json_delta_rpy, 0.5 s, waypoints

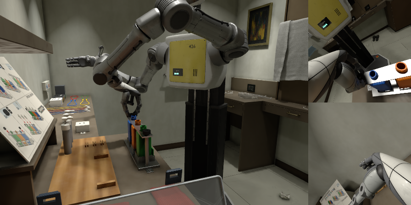R 411 -560 375, 76 65 -4, 65 -76 -9, 104, tips 9 -10 133, 25 112 135, 7 113 135, -11 113 131. L 445 -74 139, 0 0 -100, 98 -21 0, 18, tips 16 -34 134, 25 -66 135, 6 -69 135, -11 -46 60. Base. Camera 1033 572 361, -74 -65 -20, -66 75 -1

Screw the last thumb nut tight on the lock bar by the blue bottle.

{"right": {"position": {"x": -0.1, "y": -0.7, "z": -0.4}, "rotation": {"roll": 0.0, "pitch": -0.1, "yaw": 0.0}}, "left": {"position": {"x": -0.3, "y": -5.3, "z": -0.3}, "rotation": {"roll": 0.4, "pitch": -0.2, "yaw": -62.6}, "grip": 0.02, "thumb": {"thumb_x": 1.0, "thumb_y": -23.2, "thumb_z": -8.1}, "index": {"index_x": -1.8, "index_y": 11.1, "index_z": -4.1}, "middle": {"middle_x": -0.2, "middle_y": 13.1, "middle_z": -5.0}, "ring": {"ring_x": 0.0, "ring_y": -0.9, "ring_z": 0.0}}, "base": {"forward": -0.1, "left": 0.0, "turn_left": 0.0}}
